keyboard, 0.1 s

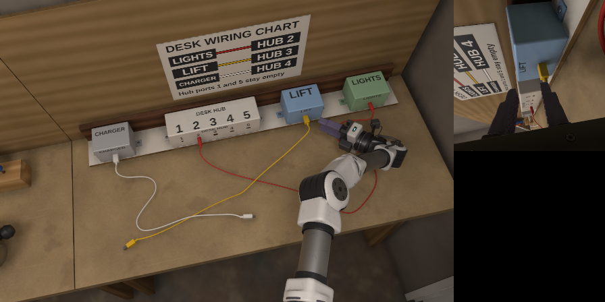R 235 1096 637, -79 18 58, 21 98 -2, 31. Base. Camera 1180, -6 89 45, 100 6 0

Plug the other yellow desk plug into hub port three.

> a13 r8 s13 i2 q2 l3
